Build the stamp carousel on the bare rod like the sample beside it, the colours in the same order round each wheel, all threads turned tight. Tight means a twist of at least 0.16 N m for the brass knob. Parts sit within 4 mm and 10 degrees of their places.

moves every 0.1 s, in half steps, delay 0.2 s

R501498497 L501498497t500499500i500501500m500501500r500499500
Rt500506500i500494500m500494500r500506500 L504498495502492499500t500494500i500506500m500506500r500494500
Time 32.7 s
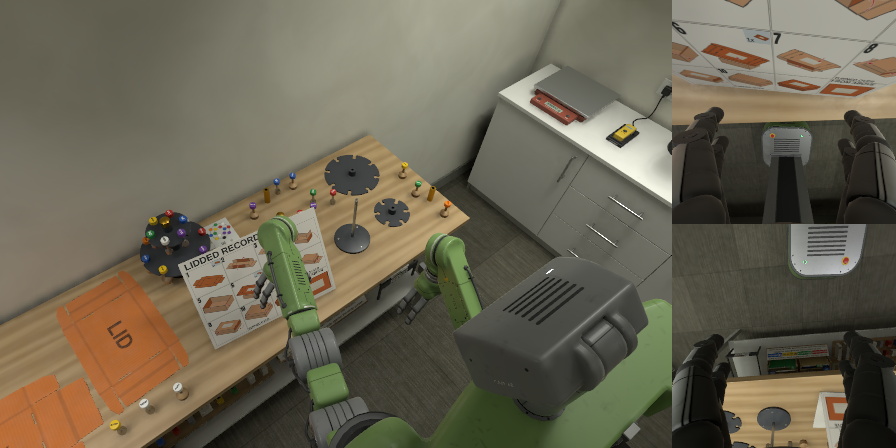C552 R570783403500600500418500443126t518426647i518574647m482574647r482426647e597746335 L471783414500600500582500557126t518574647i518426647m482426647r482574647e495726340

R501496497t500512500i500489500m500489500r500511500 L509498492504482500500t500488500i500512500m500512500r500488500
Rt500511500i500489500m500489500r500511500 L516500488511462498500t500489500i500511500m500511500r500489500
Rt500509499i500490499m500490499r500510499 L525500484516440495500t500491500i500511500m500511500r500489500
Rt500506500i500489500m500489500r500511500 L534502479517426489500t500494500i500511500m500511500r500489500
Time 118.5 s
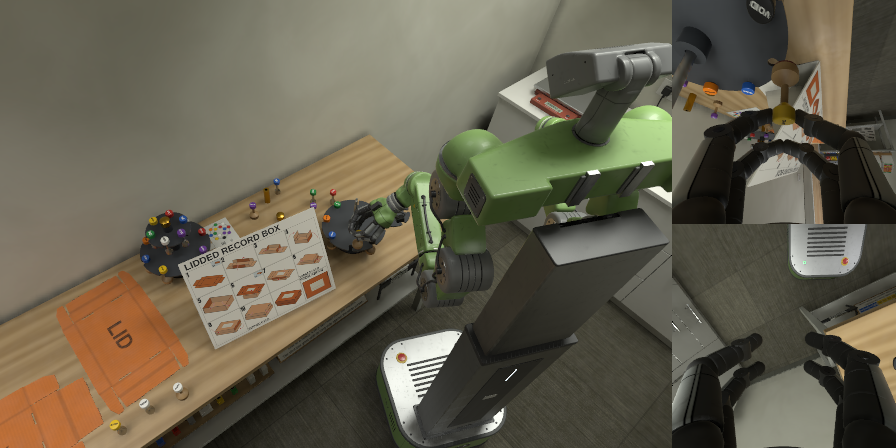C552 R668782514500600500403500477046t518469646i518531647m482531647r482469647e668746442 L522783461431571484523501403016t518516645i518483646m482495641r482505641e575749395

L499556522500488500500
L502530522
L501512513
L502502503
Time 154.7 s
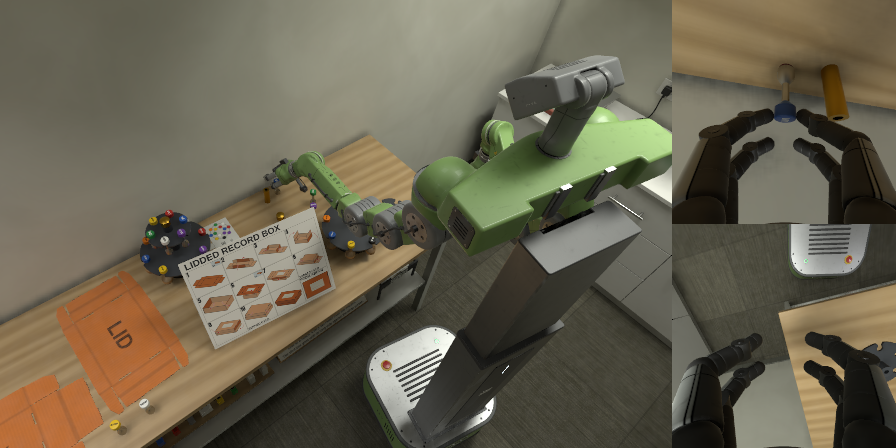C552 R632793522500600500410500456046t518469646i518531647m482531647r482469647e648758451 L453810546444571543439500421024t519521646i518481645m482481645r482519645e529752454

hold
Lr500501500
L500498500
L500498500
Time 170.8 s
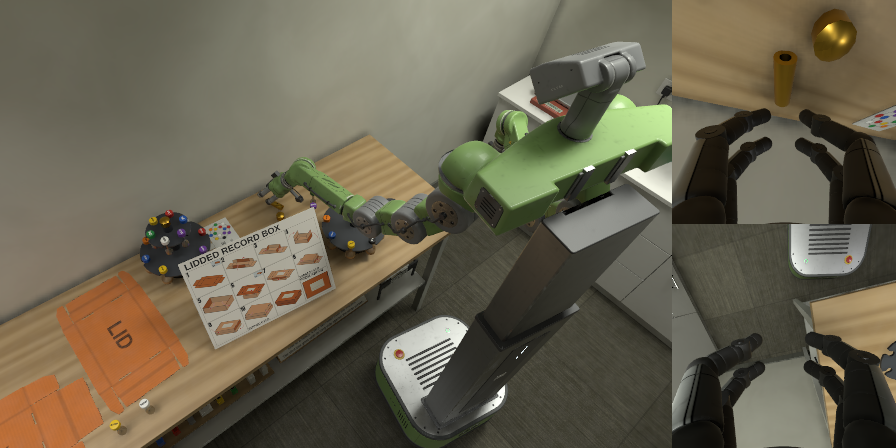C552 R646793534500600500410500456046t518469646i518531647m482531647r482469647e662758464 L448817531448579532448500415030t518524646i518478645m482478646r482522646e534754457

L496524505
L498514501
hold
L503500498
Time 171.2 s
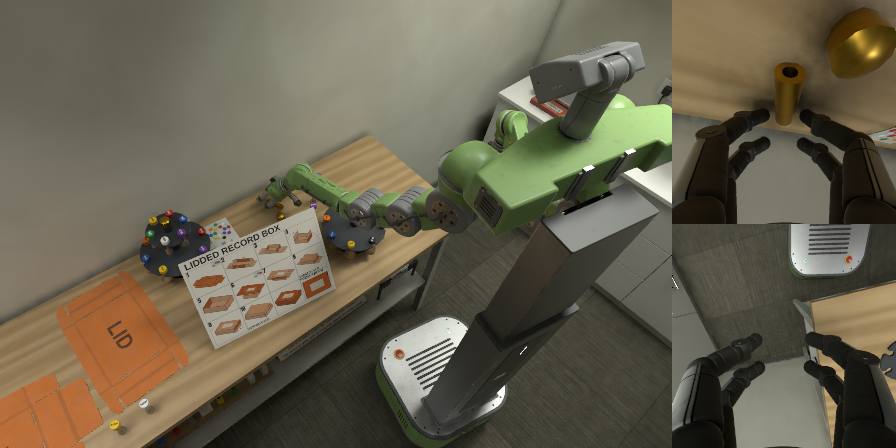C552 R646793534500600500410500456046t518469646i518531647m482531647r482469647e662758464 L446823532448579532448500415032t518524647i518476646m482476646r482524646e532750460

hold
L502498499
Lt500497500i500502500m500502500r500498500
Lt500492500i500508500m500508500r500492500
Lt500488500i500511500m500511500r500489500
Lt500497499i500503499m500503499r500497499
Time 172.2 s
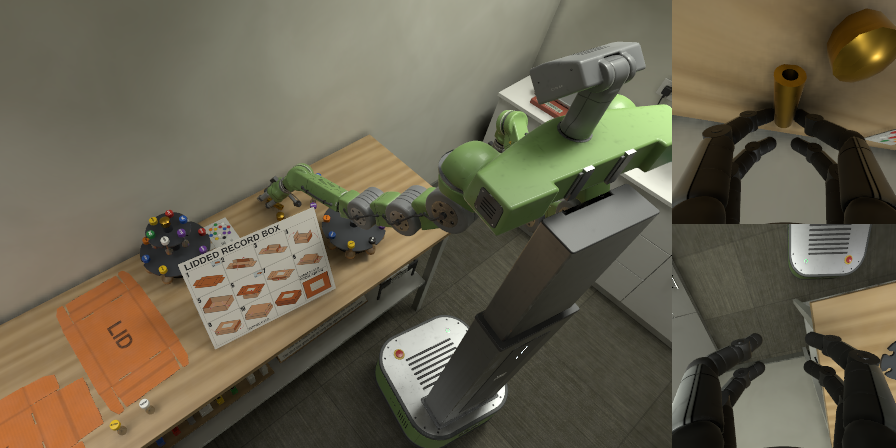C552 R646793534500600500410500456046t518469646i518531647m482531647r482469647e662758464 L446823532448579532448500415019t518517646i518482646m482484645r482516645e531750460

hold
hold
L503494498
L503488498
L505478497
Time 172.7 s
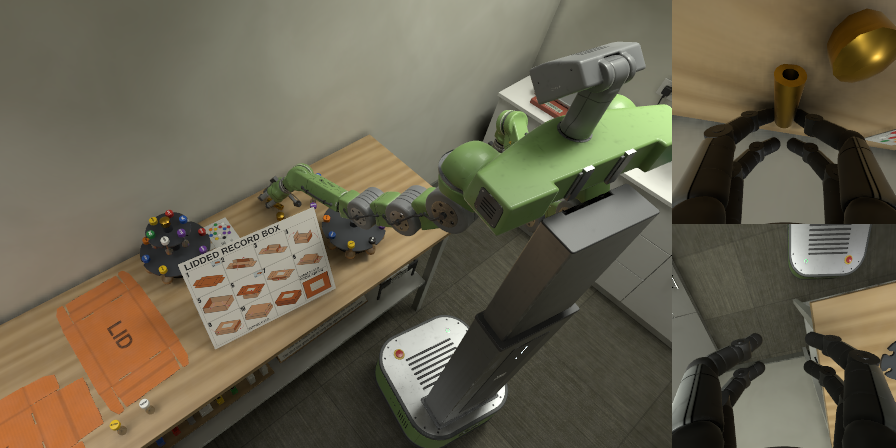C552 R646793534500600500410500456046t518469646i518531647m482531647r482469647e662758464 L446823532448579532448500415017t518516646i518483646m482489645r482511645e532750460

L506472494
L509466492
L511466491
L515468490
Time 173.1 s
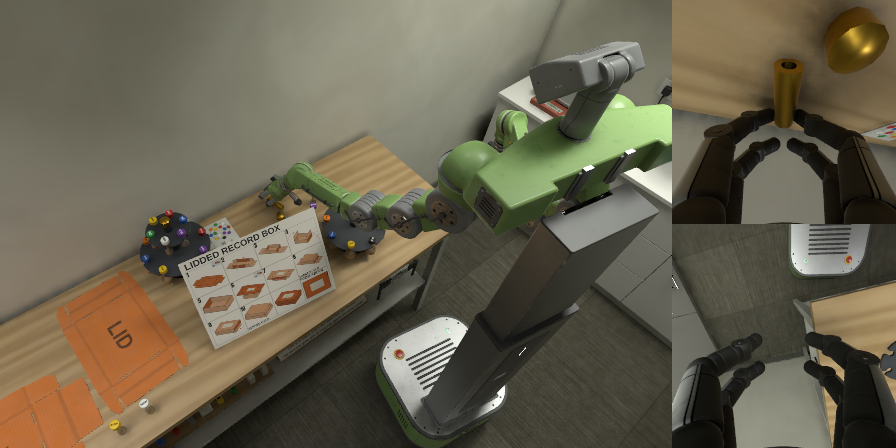C552 R646793534500600500410500456046t518469646i518531647m482531647r482469647e662758464 L447820532448579532448500415017t518516646i518483646m482489645r482511645e533752459

L517470489
L519472488
L519474488
L518474487
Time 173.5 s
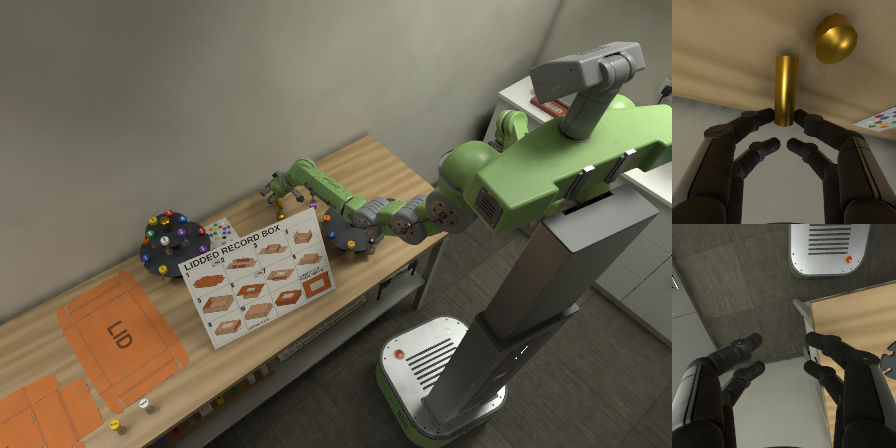C552 R646793534500600500410500456046t518469646i518531647m482531647r482469647e662758464 L450813530448579532448500415017t518516646i518483646m482489645r482511645e538756454

L518476487
L515480490
L510488494
L505494497
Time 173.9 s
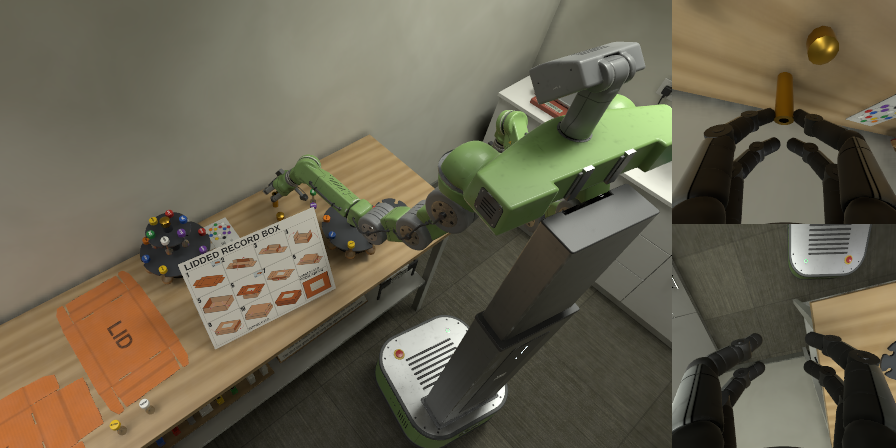C552 R646793534500600500410500456046t518469646i518531647m482531647r482469647e662758464 L453809528448579532448500415017t518516646i518483646m482489645r482511645e540758452

hold
hold
Lt500489497i500516494m500510496r500490496
Lt500479491i500530485m500524488r500476488
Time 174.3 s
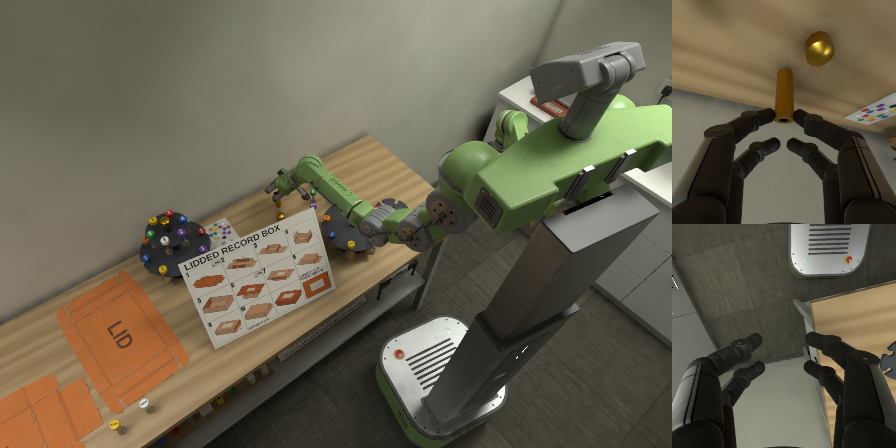C552 R646793534500600500410500456046t518469646i518531647m482531647r482469647e662758464 L454807527448579532448500415017t518516646i518483646m482489645r482511645e541759451

Lt500470483i500542473m500534477r500467477
Lm500530479r500470479
Lt500470483i500542472m500530479r500470479
hold
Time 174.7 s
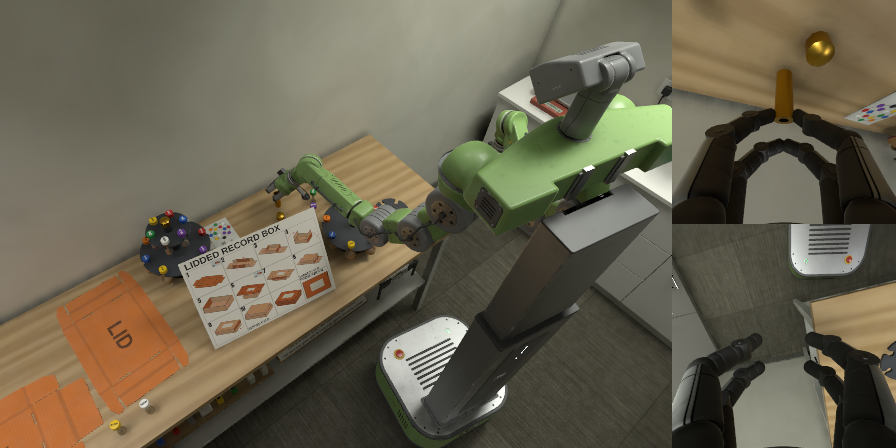C552 R646793534500600500410500456046t518469646i518531647m482531647r482469647e662758464 L454807527448579532448500415014t518514646i518485646m482495642r482505642e541759452

hold
L503484498
L508468495
L523446488
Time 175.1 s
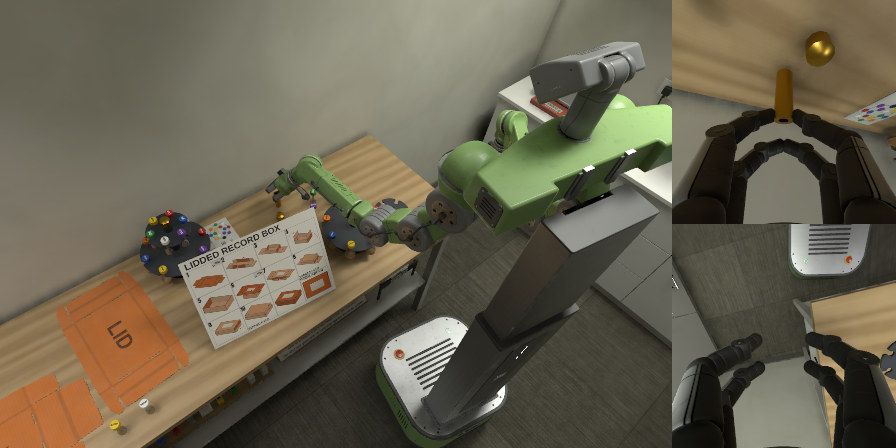C552 R646793534500600500410500456046t518469646i518531647m482531647r482469647e662758464 L454807527448579532448500415013t518514646i518485646m482495642r482505642e541759451

L543428478501504502500
L564414467501506502500
L584408457501506502500
L593406453501506502500
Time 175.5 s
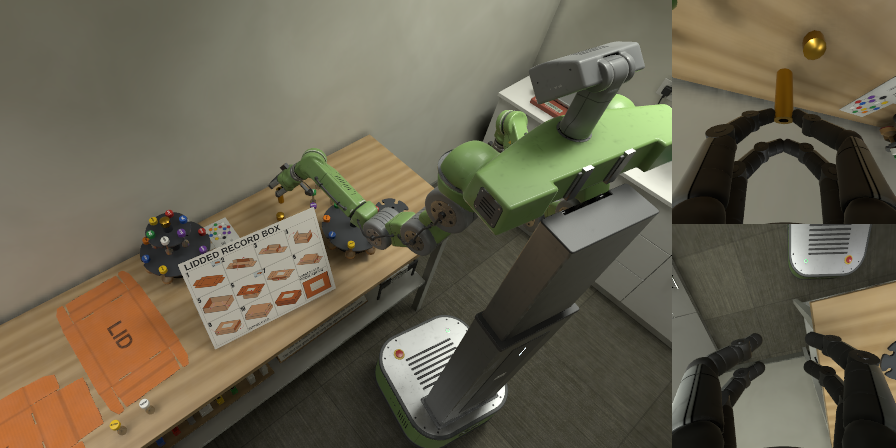C552 R646793534500600500410500456046t518469646i518531647m482531647r482469647e662758464 L460795524448578534446500416013t518514646i518485646m482495642r482505642e547762447

L593408453499506503500
L593408453499506503500
L593408453501506502500
L592408451501506502500
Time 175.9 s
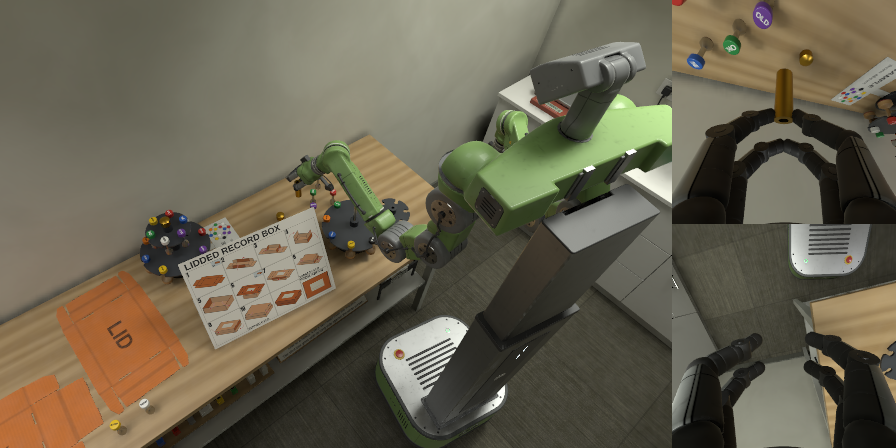C552 R646793534500600500410500456046t518469646i518531647m482531647r482469647e662758464 L477778516448577536443500418013t518514646i518485646m482495642r482505642e555764440

L592408451501508502500
L595414452501508502500
L597428451501506502500
L598460450501506502500
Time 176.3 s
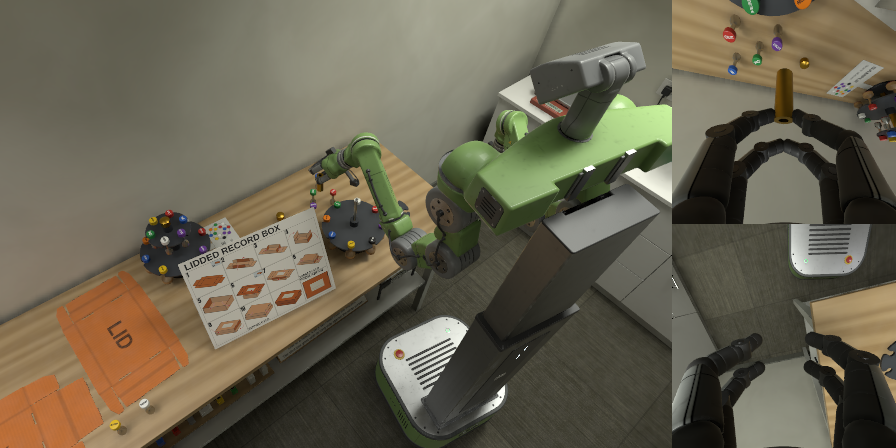C552 R646793534500600500410500456046t518469646i518531647m482531647r482469647e662758464 L496759506448575540439500421013t518514646i518485646m482495642r482505642e563763434

L596492449501506502500
L576512459500504500500
L551516473
L525512487499502498500
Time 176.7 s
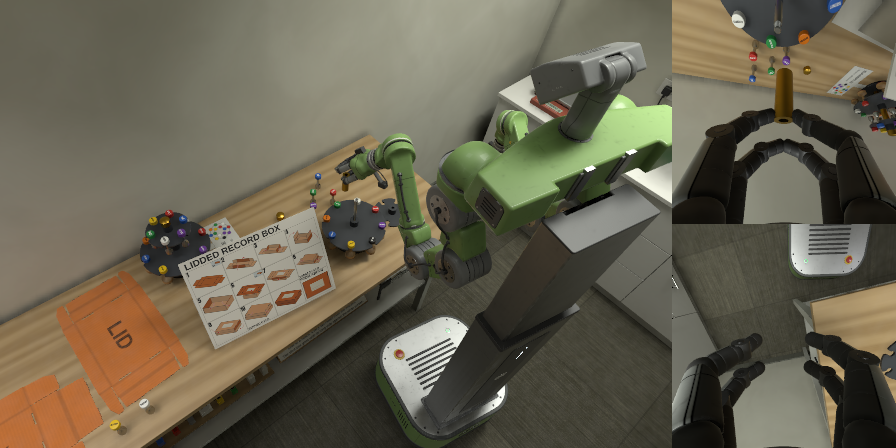C552 R646793534500600500410500456046t518469646i518531647m482531647r482469647e662758464 L518750495448573544435500424013t518514646i518485646m482495642r482505642e573763420

hold
hold
hold
hold
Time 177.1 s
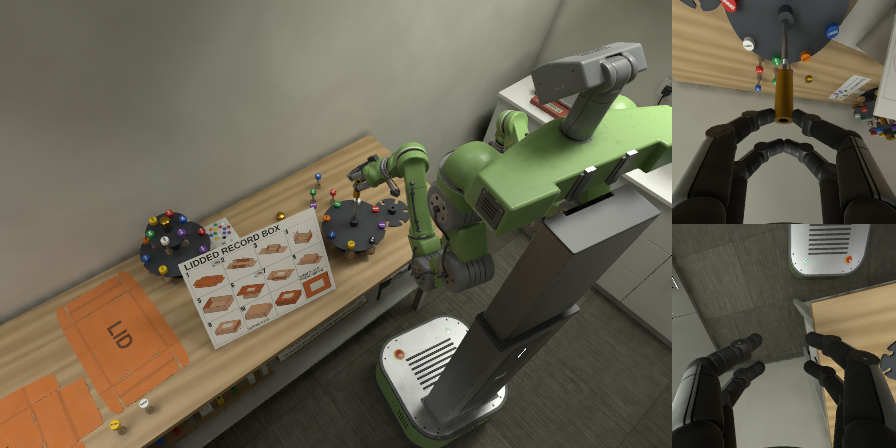C552 R646793534500600500410500456046t518469646i518531647m482531647r482469647e662758464 L523752492449574544435500424013t518514646i518485646m482495642r482505642e575763417

L502498496
hold
L503500493
hold
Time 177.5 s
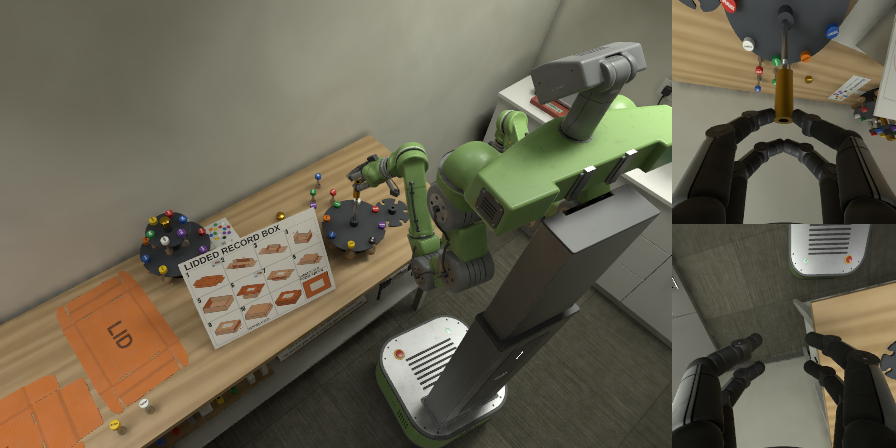C552 R646793534500600500410500456046t518469646i518531647m482531647r482469647e662758464 L523752492449574544435500424013t518514646i518485646m482495642r482505642e575763417

L501498497
hold
hold
L503502498501500502500
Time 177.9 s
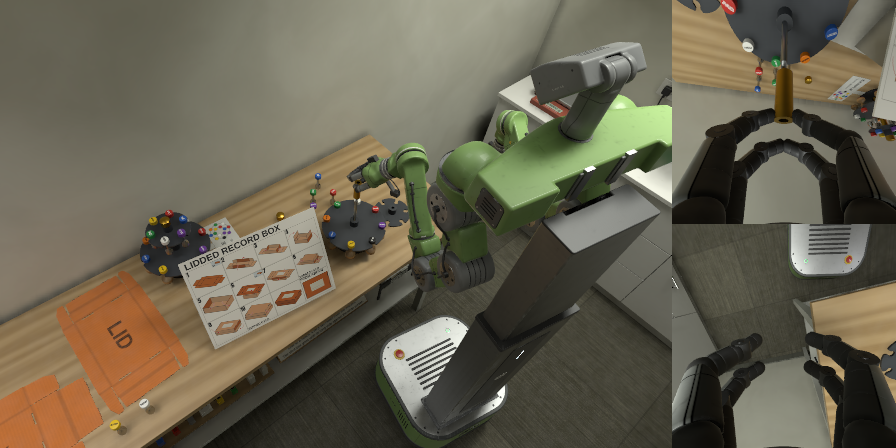C552 R646793534500600500410500456046t518469646i518531647m482531647r482469647e662758464 L523753492449574544435500424013t518514646i518485646m482495642r482505642e575763417

L505506497503500501500
L504508495503500501500
L504508495
L502510496
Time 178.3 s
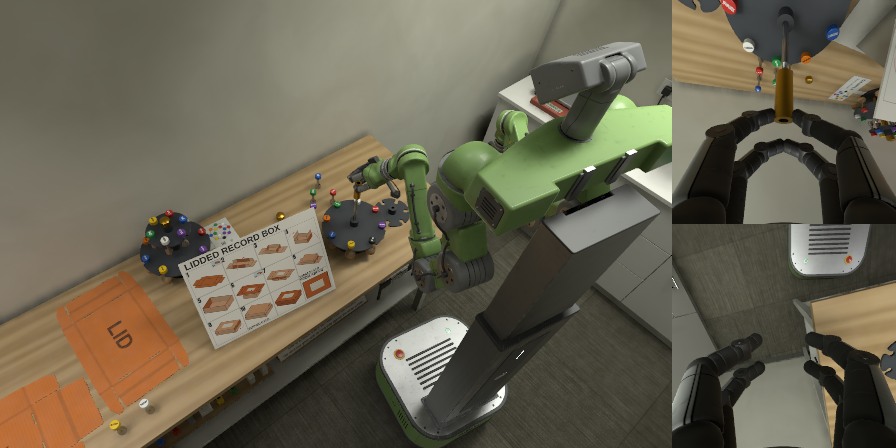C552 R646793534500600500410500456046t518469646i518531647m482531647r482469647e662758464 L523754492449573545435501424013t518514646i518485646m482495642r482505642e575764415

L502510499
L502510499
L501510497
L501510497
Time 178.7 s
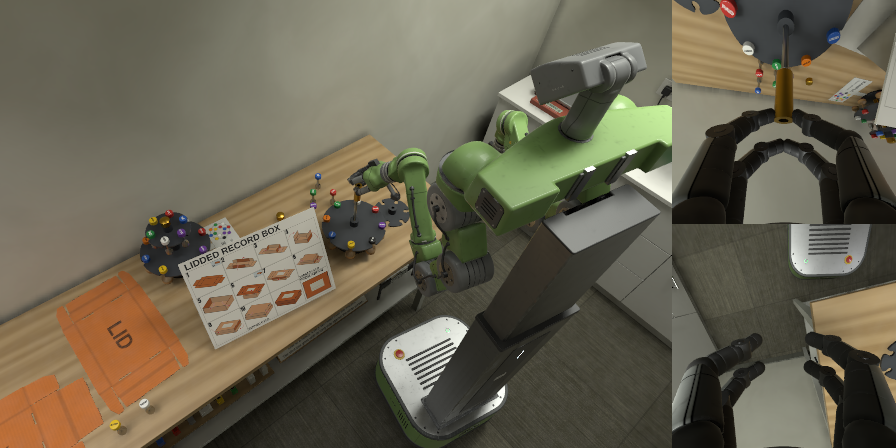C552 R646793534500600500410500456046t518469646i518531647m482531647r482469647e662758464 L524756492449573545435500424013t518514646i518485646m482495642r482505642e576765414

L501510497
L502508499
hold
hold
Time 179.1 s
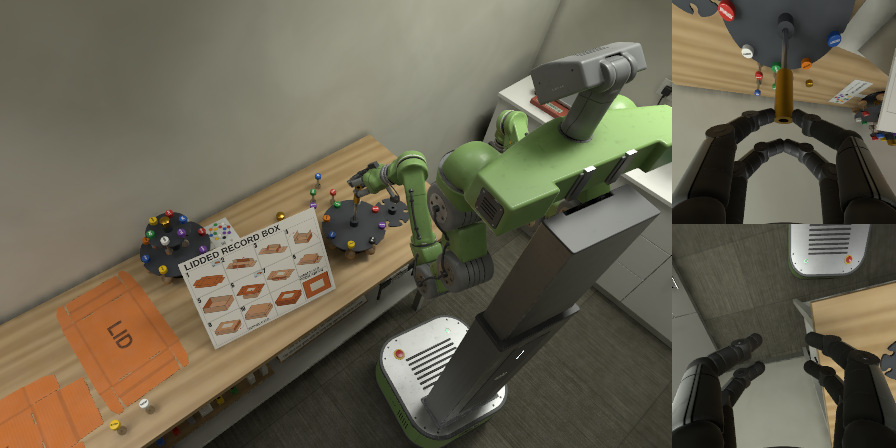C552 R646793534500600500410500456046t518469646i518531647m482531647r482469647e662758464 L524758492449573545435500424013t518514646i518485646m482495642r482505642e577766412

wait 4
L499498498
hold
hold
hold
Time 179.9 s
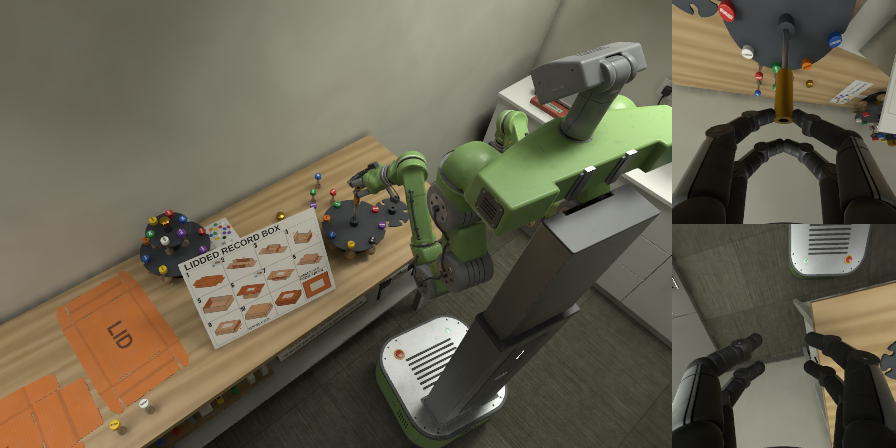C552 R646793534500600500410500456046t518469646i518531647m482531647r482469647e662758464 L523759492449573545435500424013t518514646i518485646m482495642r482505642e577766412

L502514496
L502534496
L502564496
L501584497
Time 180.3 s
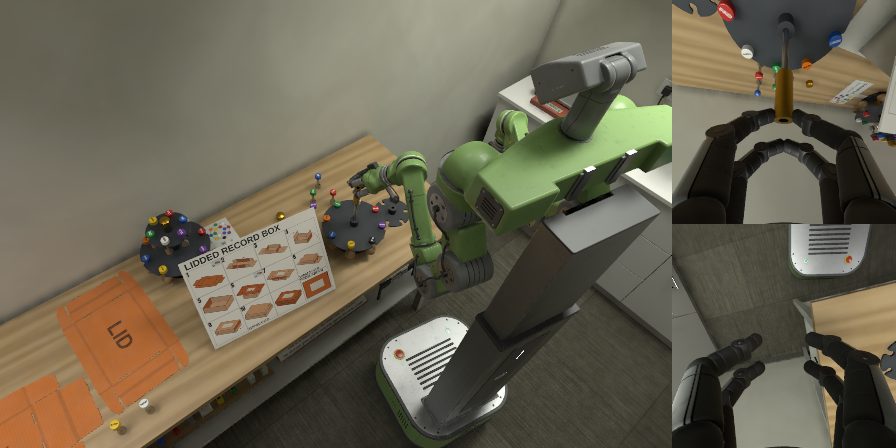C552 R646793534500600500410500456046t518469646i518531647m482531647r482469647e662758464 L524761492449573545435500424013t518514646i518485646m482495642r482505642e577767410

L502586496
L502570496
L502546496
L502524496
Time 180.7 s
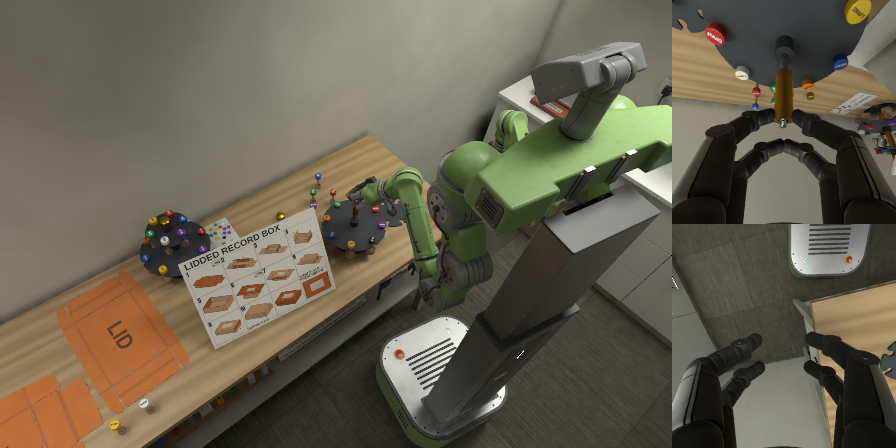C552 R646793534500600500410500456046t518469646i518531647m482531647r482469647e662758464 L524777492449573545435500424013t518514646i518485646m482495642r482505642e581770401

hold
hold
hold
Lt500485493i500524488m500516491r500484491
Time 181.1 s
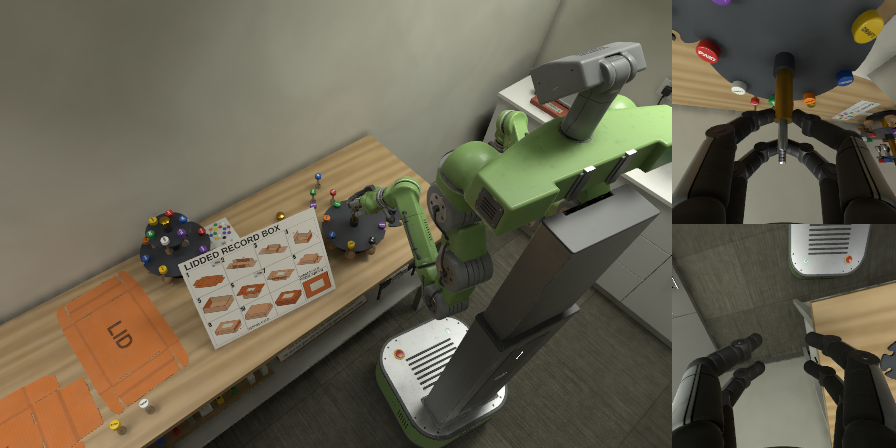C552 R646793534500600500410500456046t518469646i518531647m482531647r482469647e662758464 L524782492449573545435501424013t518514646i518485646m482495642r482505642e582770399

Lt501500500i500501500m500501500r500499500
Lt500501500i500499500m500499500r500501500
L501500497t500501500i500499500m500499500r500501500
Lt500501499i500499499m500499499r500501499
Lt500502500i500498500m500498500r500502500
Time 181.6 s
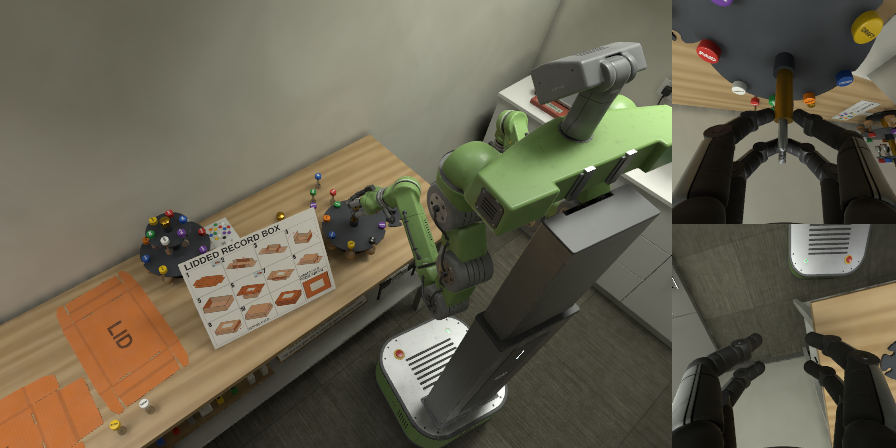C552 R646793534500600500410500456046t518469646i518531647m482531647r482469647e662758464 L524782491449573545435501424018t518516646i518482647m482493643r482507643e582770399

Lt500509500i500492500m500488502r500511502
Lt500507500i500493500m500486503r500513503
Lt500504500i500496500m500488503r500512503
Lm500493502r500508502
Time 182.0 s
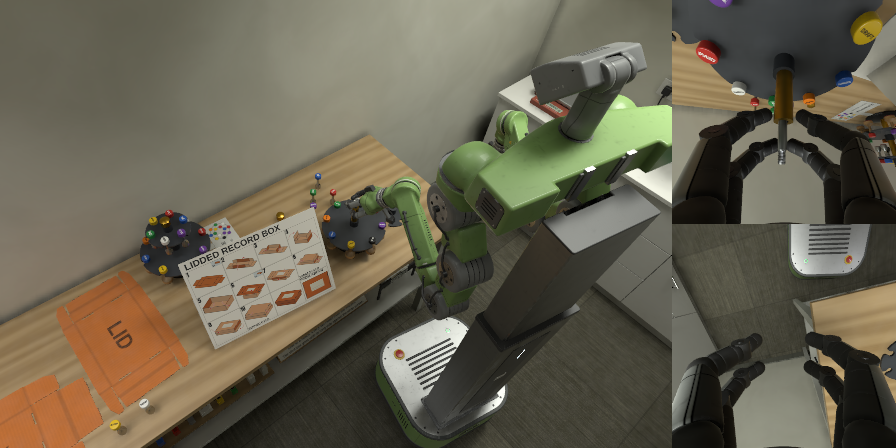C552 R646793534500600500410500456046t518469646i518531647m482531647r482469647e662758464 L524782491449573545435500424029t518522646i518477646m482486644r482513644e582770399

Lm500496501
hold
Lt500501500m500498500r500502500
hold
hold
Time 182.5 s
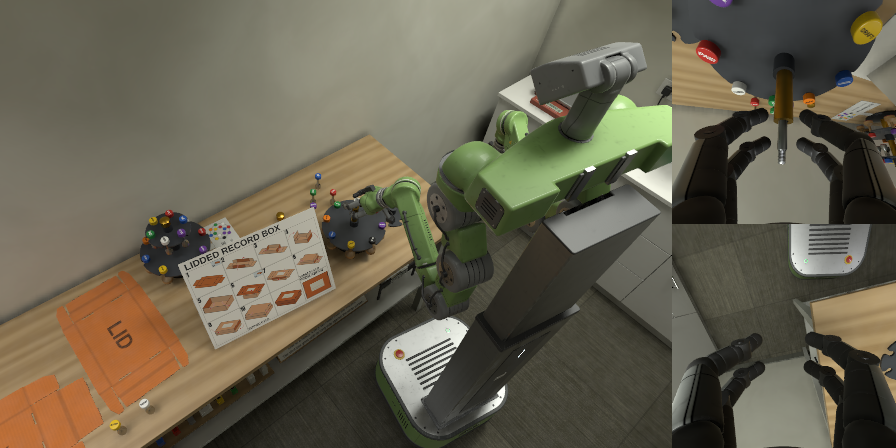C552 R646793534500600500410500456046t518469646i518531647m482531647r482469647e662758464 L524782491449573545435500424033t518524646i518475646m482476646r482524646e582770399

L509494492t500506500i500494500m500494500r500506500
L518490484t500507500i500493500m500492500r500508500
L532480473r500506500
L544474465
Re500502500 L555482475499504498500m500499500e487476456
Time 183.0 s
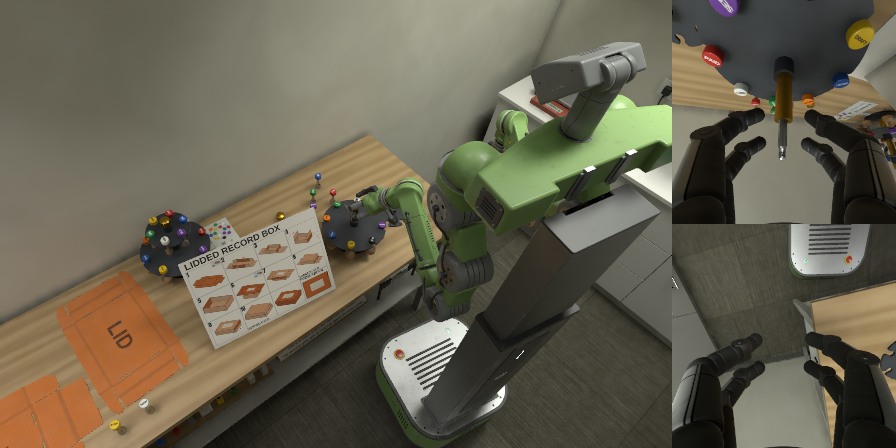C552 R646793534500600500410500456046t518469646i518531647m482531647r482469647e662758464 L526781489449573545435500424045t518531646i518470647m482470647r482530646e582769397

L563500496497508495500e475482475
L572530528492512491500
L580558552487516487500
L584570566484518486500
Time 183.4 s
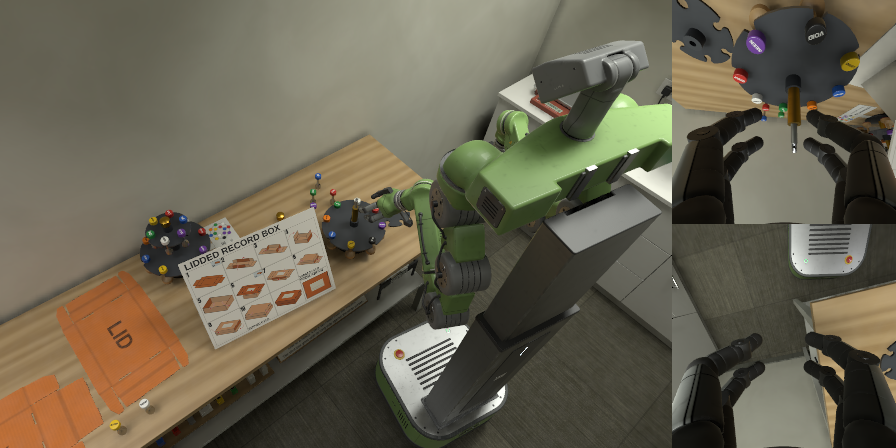C552 R646792534500600500410500456046t518469646i518531647m482531647r482469647e662758464 L538779486452575546432501427048t518532646i518468646m482468647r482532646e580765389

L584574570484520486500
L579574573484522486500
L568570575484522486500
L543564584487520487500
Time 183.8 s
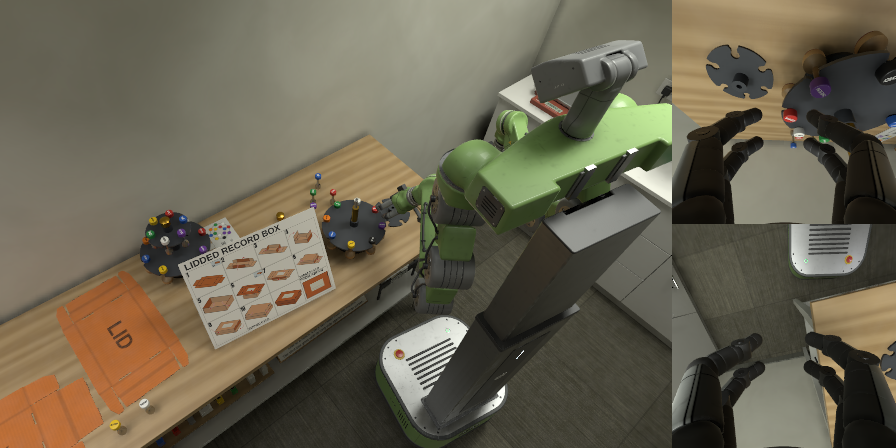C552 R646793534500600500410500456046t518469646i518531647m482531647r482469647e662758464 L556794500464584542423499436048t518532646i518468646m482468647r482532646e574769400

L516556589487518487500
L496540573489514490500
L490522551494510494500
L490510525498506497500
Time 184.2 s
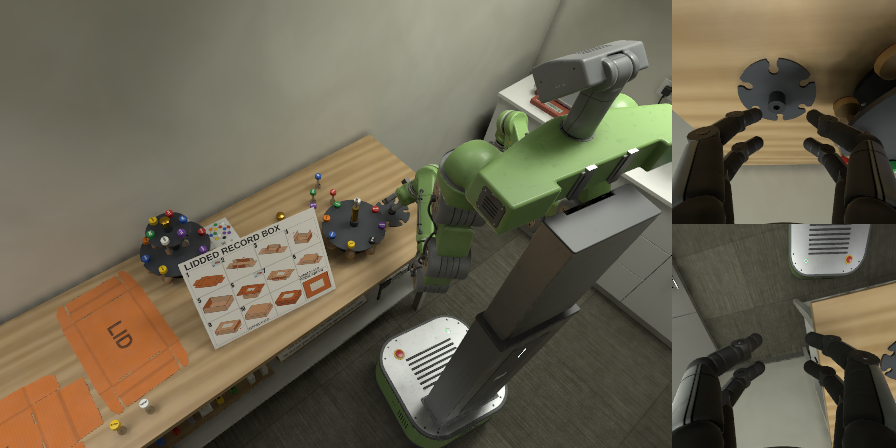C552 R646793534500600500410500456046t518469646i518531647m482531647r482469647e662758464 L564808519477591536415500448048t518532646i518468646m482468647r482532646e575771422

hold
hold
hold
L499514503500506500500t500498500i500503500m500503500r500498500
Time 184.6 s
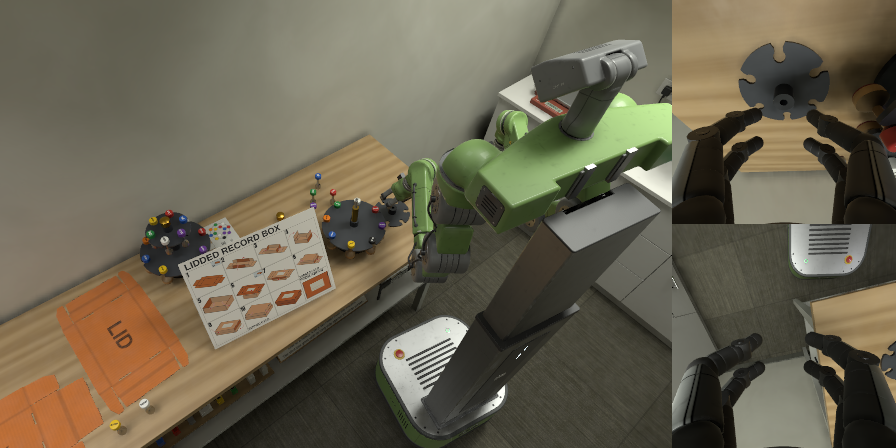C552 R646793534500600500410500456046t518469646i518531647m482531647r482469647e662758464 L563810522480591535413500450048t518532646i518468646m482468647r482532646e575771425

L496532509500514500500t500497500i500505499m500505499r500495499
L494544513500518500500t500487497i500520495m500520495r500480495
L495546510500516500500t500499500i500501500m500501500r500499500
L495536508503514501500t500490498i500513497m500513497r500487497
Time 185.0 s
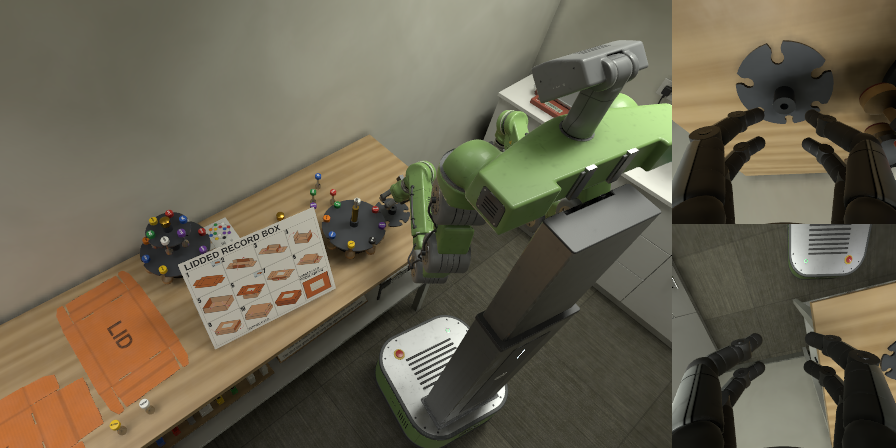C552 R646793534500600500410500456046t518469646i518531647m482531647r482469647e662758464 L562814524482591536410500456041t518529646i518472646m482472646r482528646e574772425

L498524504503512501500t500504501i500492502m500492502r500508502
L498512501500508500500t500504501i500493502m500493502r500507502
L499504498500504500500t500507502i500490502
Lt500503501i500496501
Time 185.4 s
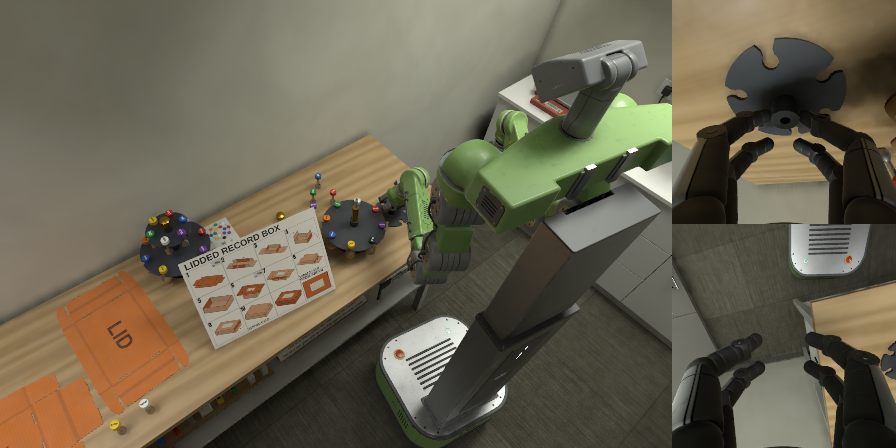C552 R646793534500600500410500456046t518469646i518531647m482531647r482469647e662758464 L562821526485591538407500464031t518524645i518477645m482478645r482522645e574772425

Li500499500
Lt500497500i500503500m500503500r500497500
Lt500491500i500509500m500509500r500491500
L502500499t500488500i500512500m500512500r500488500
Lt500488500i500512500m500512500r500488500
